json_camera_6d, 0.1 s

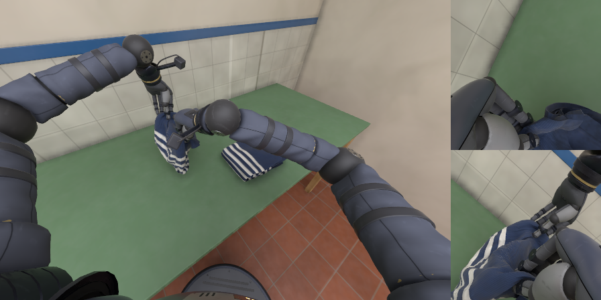R -132 -42 488, -24 47 85, -65 -72 22, 1, tips 16 38 126, 22 54 127, 4 54 127, -13 48 122, -28 49 109. L -216 -135 580, 2 90 44, 5 44 -90, 1, tips 14 -34 125, 20 -51 126, 1 -50 127, -13 -48 122, -28 -49 110. Head 7 46. Camera 521, 0 -70 -72
{"right": {"position": [-0.132, -0.042, 0.488], "rotation": [-0.716, 0.501, -0.486, -0.654, -0.725, 0.216], "gripper": 0.001, "thumb": [0.016, 0.038, 0.126], "index": [0.022, 0.054, 0.127], "middle": [0.004, 0.054, 0.127], "ring": [-0.013, 0.048, 0.122], "little": [-0.028, 0.049, 0.109]}, "left": {"position": [-0.216, -0.135, 0.580], "rotation": [0.998, -0.044, 0.036, 0.052, 0.443, -0.895], "gripper": 0.001, "thumb": [0.014, -0.034, 0.125], "index": [0.020, -0.051, 0.126], "middle": [0.001, -0.050, 0.127], "ring": [-0.013, -0.048, 0.122], "little": [-0.028, -0.049, 0.110]}, "head": [0.122, 0.798]}

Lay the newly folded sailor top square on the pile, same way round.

{"right": {"position": [-0.124, -0.051, 0.474], "rotation": [-0.715, 0.501, -0.487, -0.656, -0.721, 0.221], "gripper": 0.000, "thumb": [0.019, 0.075, 0.107], "index": [0.019, 0.031, 0.117], "middle": [0.004, 0.041, 0.121], "ring": [-0.013, 0.047, 0.122], "little": [-0.028, 0.050, 0.109]}, "left": {"position": [-0.208, -0.144, 0.566], "rotation": [0.999, -0.031, 0.030, 0.041, 0.451, -0.892], "gripper": 0.000, "thumb": [0.019, -0.072, 0.107], "index": [0.019, -0.031, 0.117], "middle": [0.005, -0.039, 0.120], "ring": [-0.013, -0.047, 0.122], "little": [-0.028, -0.049, 0.110]}, "head": [0.122, 0.797]}
